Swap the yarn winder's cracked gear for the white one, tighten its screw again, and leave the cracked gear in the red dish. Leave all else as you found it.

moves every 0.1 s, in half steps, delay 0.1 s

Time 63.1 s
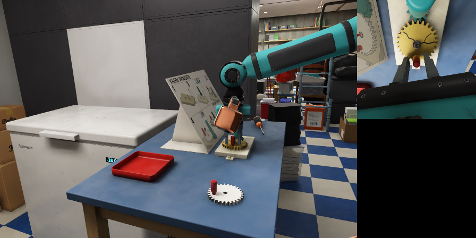C515 R543576454500600500599500484024

R503498501500500500492
hold
R502498499500500500493
hold
hold
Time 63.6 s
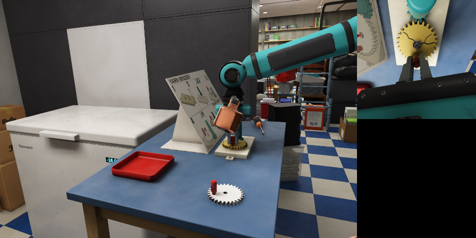C515 R543576454500600500599500484014

R503490501
R503478501500500500494
R498466486
R487460457
R457462429500498500500
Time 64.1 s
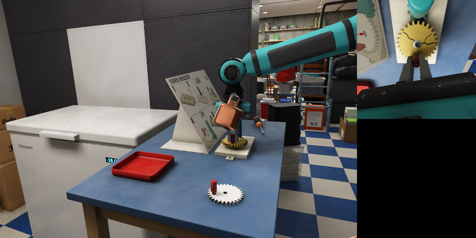C515 R543572452500600500599500484014

R420468411500496500500
R387474408
R365482414500496500500
R354490423499496503500
R347496433499496503500
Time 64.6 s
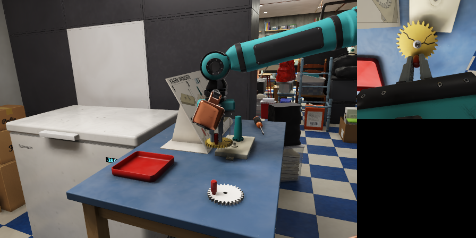C515 R521567435501600501599499486014

R344502441499496503500
R341504449
R339510458500496500500
R336512466
R343518483
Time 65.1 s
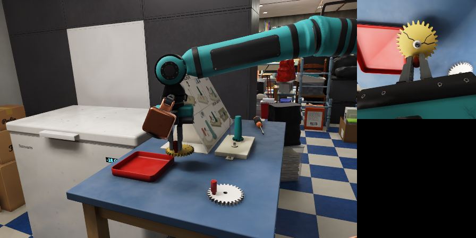C515 R492568425501600500599499489014

R359522500499498503500
R393518511499498503500
R440510512
R475502507
hold
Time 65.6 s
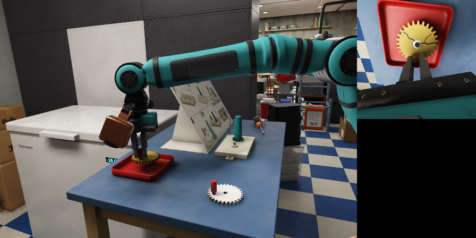C515 R468572425500600500599500490014

hold
hold
R491514484
R482530471
R482544469
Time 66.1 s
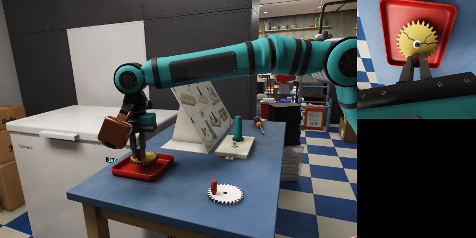C515 R467573424500600500599500490013

R489544481
R499528494
hold
hold
hold
